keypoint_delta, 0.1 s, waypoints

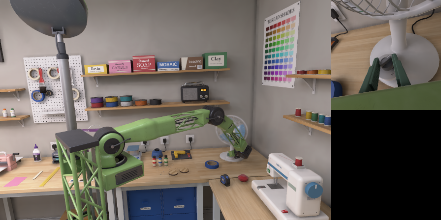R 538 733 1681, -19 46 87, 98 0 22, 31. Base. Camera 782, -1 18 98, 100 4 0

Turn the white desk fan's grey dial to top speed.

R484499498564502514505502494 B500500500
